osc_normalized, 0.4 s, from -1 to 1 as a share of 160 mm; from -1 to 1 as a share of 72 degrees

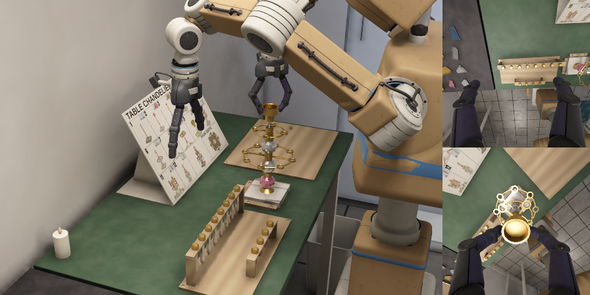R 381 -87 275, 0 0 -100, -76 -65 0, 41, tips 0 -30 146, 0 28 146. L 461 278 334, 0 0 -100, 0 -100 0, 126, tips 0 75 146, 0 -74 147. Base. Camera -74 1383 934, 34 -82 -45, -93 -38 0

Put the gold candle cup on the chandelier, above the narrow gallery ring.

[-0.001, 0.001, -0.078, 0.000, 0.000, 0.000, 0.59, 0.000, 0.000, 0.000, 0.000, 0.000, 0.000, 0.000, 0.000, 0.000, 0.000, 0.000, 0.000, -1.00, 0.000, 0.000, 0.000, 0.000, 0.000, 0.000, 0.000, 0.000, 0.000]
